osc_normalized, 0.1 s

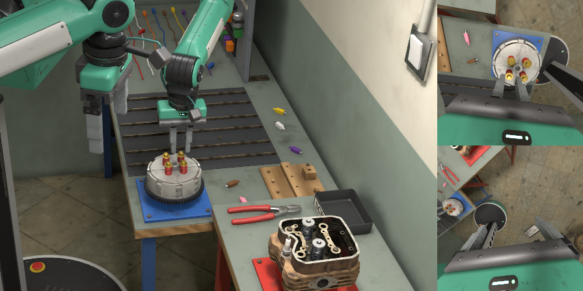R 394 -423 503, 0 0 -100, 0 -100 0, 110. L 400 63 142, 0 -1 -100, -93 -37 1, 23. Base. Camera 728 -1354 1138, -14 82 -56, 98 20 5

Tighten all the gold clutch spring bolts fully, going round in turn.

[-0.001, -0.003, -0.001, 0.000, 0.000, 0.000, -1.00, 0.000, 0.000, -0.019, 0.000, 0.000, 0.000, 0.69, 0.000, 0.000, 0.000]
